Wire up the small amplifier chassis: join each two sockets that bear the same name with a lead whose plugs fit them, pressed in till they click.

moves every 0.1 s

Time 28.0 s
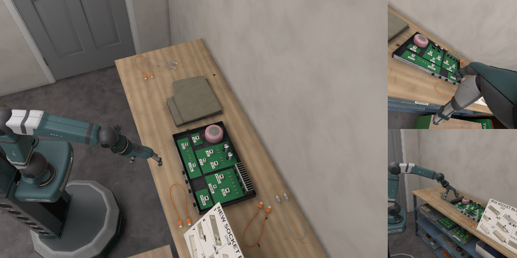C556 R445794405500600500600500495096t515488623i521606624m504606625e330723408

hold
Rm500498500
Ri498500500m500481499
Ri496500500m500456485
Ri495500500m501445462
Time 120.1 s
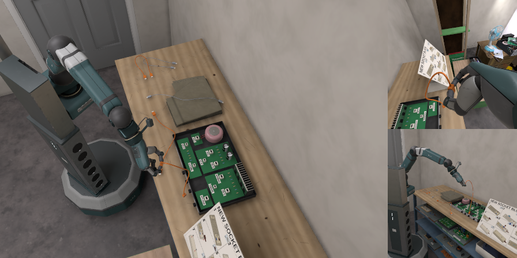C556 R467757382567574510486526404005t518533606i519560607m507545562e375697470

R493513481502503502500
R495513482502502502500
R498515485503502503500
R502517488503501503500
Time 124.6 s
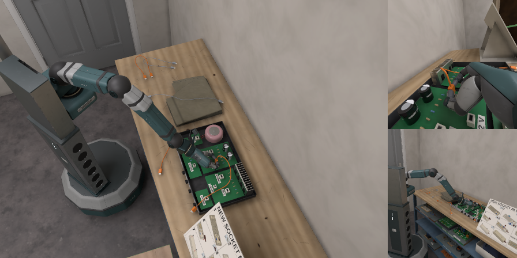C556 R525839428577561521534490406005t518533606i518560607m507545562e418749470

hold
hold
hold
R499500501499500499500
R499501501
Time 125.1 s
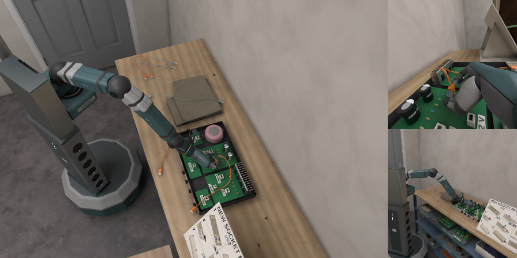C556 R525839428577560521534489407005t518533606i518560607m507545562e418749470

R500502501499500500500
R500503500
R500503500
R500504500500500500500t500508495i502491495
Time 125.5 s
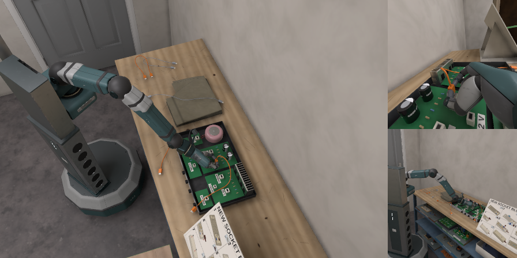C556 R525840428577560521534488407005t518533606i518560607m507545562e418750470

R500505500t499510494i502489494
R500505500t500512493i503487493
R500506500t500514492i503485492
R500506500t500516491i503484490
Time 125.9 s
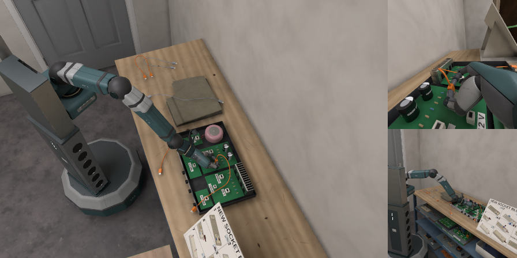C556 R525840428577560521534488407004t518533606i520560607m507545562e418751470

R500506500t500518490i501482489
R500507500i503482488
R500507501t501518489
R500508500
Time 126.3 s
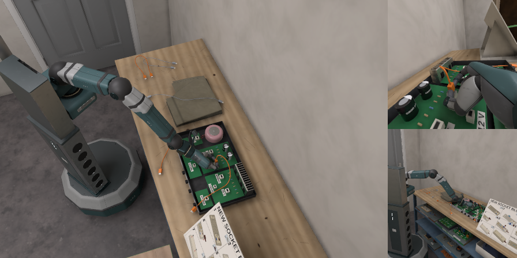C556 R525842428577560520534488407005t519533606i519560607m507545562e418752470

R500507500
hold
hold
hold
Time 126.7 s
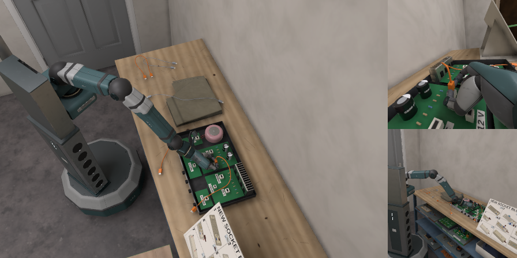C556 R525843428577560520534488407004t519533606i518560607m507545562e418753470

hold
hold
hold
hold
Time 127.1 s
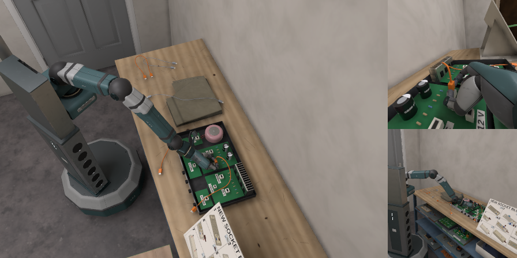C556 R525843428577560520534488407004t519534606i518560607m507545562e418753470

hold
hold
hold
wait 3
Rt500520487i504480486
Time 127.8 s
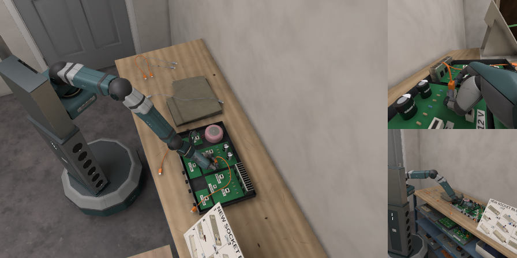C556 R525843428577560520534488407004t519534606i518560607m507545562e418753470

Rt501523485i505477484
R500504501t501525483i505475482
Rt502526483
R501504501t502526482
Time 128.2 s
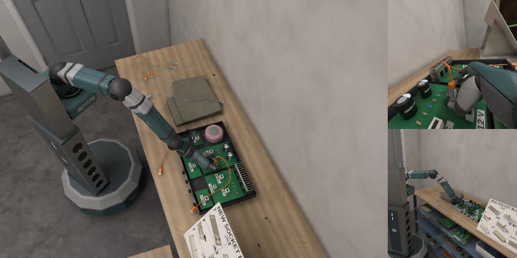C556 R525843428577560520534488407004t518534606i519560607m507545562e418753470

hold
hold
R499504500
R500505500
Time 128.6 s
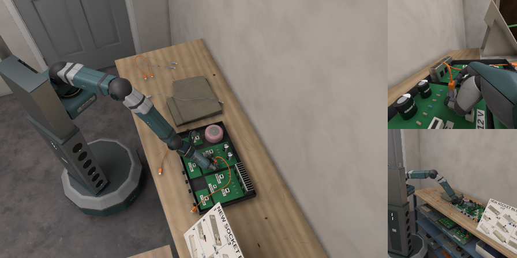C556 R524843428577560520534488407004t518534606i519560608m507545562e418753470

R501505501
hold
hold
R501506500
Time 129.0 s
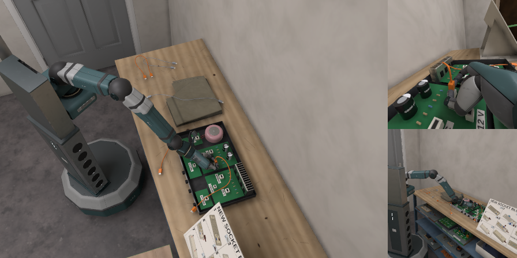C556 R525843428577560520534488407004t518534606i519560608m507545562e418753470

R501507500
R501508501
R500509502
hold
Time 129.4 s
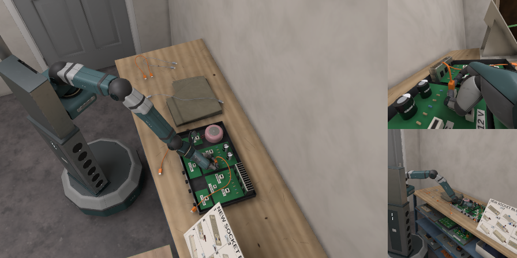C556 R525843428578560520534488407003t518534606i519560608m507545562e418753470

R501509501
hold
hold
R500504501
R500500501
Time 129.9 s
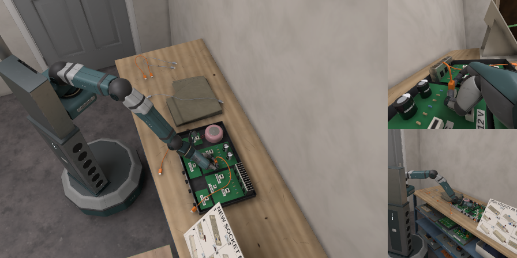C556 R524843428577560520534488407003t518534606i519560608m507545562e418753470

R501499501
hold
hold
hold
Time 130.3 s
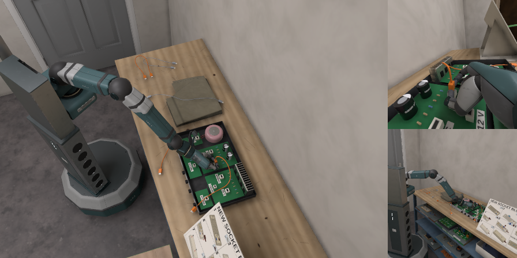C556 R524842428577560521534488407003t517534606i519560608m507545562e418752470

Rt501514492i503485492
Rt501500500i500499500
Rt500498500i500502500
Rt500496501i500503500
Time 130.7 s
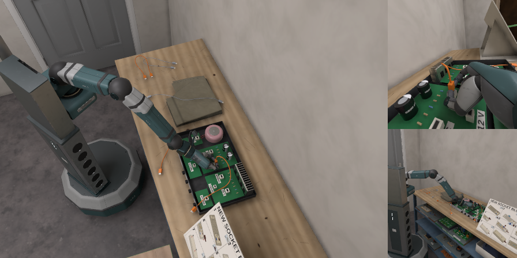C556 R525842428577560521534488407005t518533607i518561608m507545562e418752470

Rt499497500
hold
hold
hold
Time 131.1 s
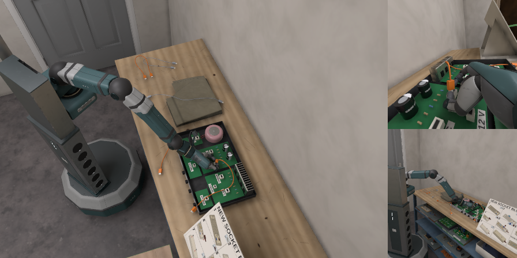C556 R525843429577560521534488407009t517530607i518563608m507545562e418753470

hold
Rm500499504
R499498500t501501500m500498507
R500496500m500499508
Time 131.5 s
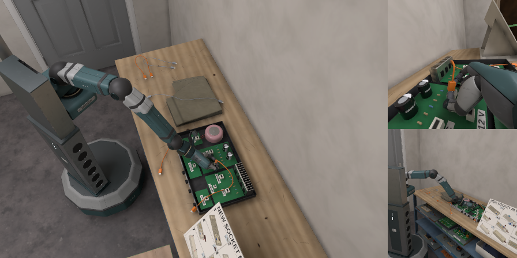C556 R525842429577560521534488407008t517530607i518563608m507544566e418752470

R500494500m500499507
R500494500
R500495500
hold
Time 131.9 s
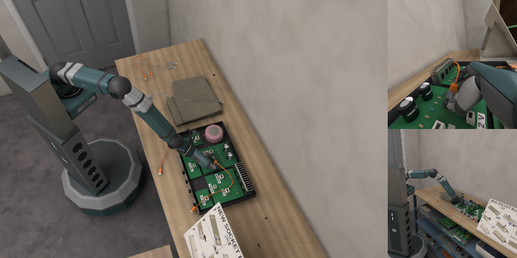C556 R525840428577560521534488407007t518531607i518563608m507543573e418750470

hold
hold
hold
hold
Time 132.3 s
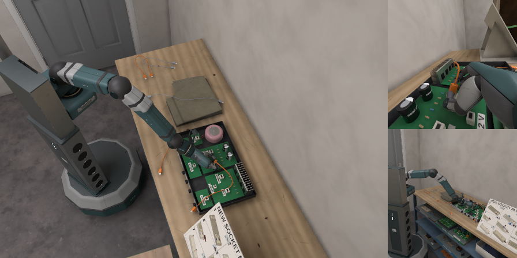C556 R525840428577560521534488407007t518531607i518563608m507543573e418750470

hold
R499499500t500505500i501495500m499501502
R499499499
Rt500502500i500497500
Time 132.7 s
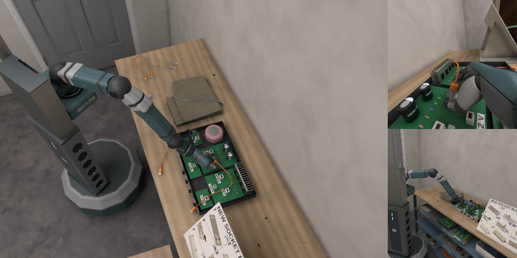C556 R524840428577560521534488407003t518533607i519560608m506544574e418750470

Rt501506496i501494496m500500499
Rt501513492i502488492m500500497
R500499500t502519488i503484488
R500496500t502517489i503486491m500500497
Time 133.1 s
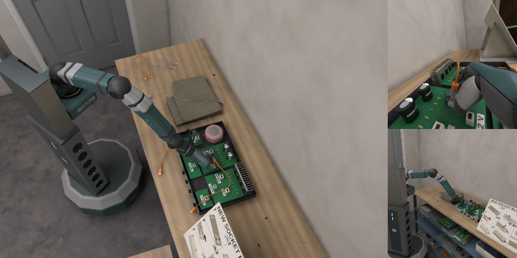C556 R525840428577560520534488407000t518536605i519557606m506544572e418750470

R500491500t502518489i503484491m500500497
R500484500t501514492i502486493m500500497
R500480500t500509495i502490495m500500497
R500479500t500506497i501493497m500500497
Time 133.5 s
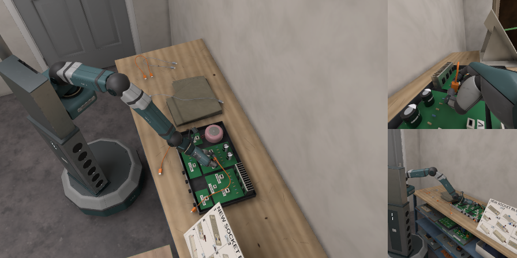C556 R525833428577560520534488407000t519537605i520557607m506544568e417745470

R499481500m500500497
R500488500m500500497
hold
R500500501m500501498
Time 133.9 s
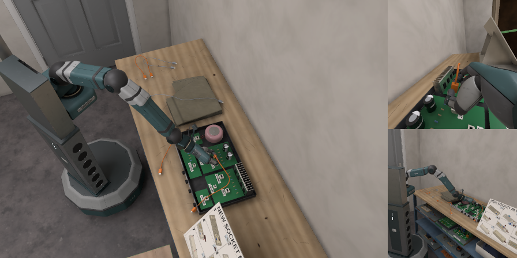C556 R524828428577561520534488407000t518536606i519557607m506544564e416741471

hold
hold
R497496497
R493492494500501501500
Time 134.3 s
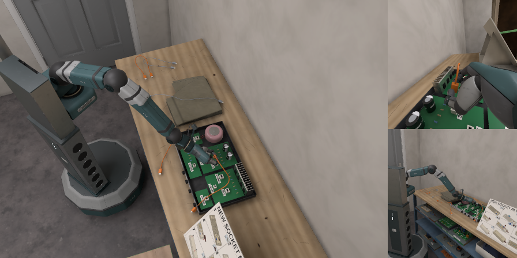C556 R524827427577561520534488407000t518536606i519557607m506545563e415740471

R487485489500502502500
R481478484500503502500
R475472479501504503500
R471468477501505504500
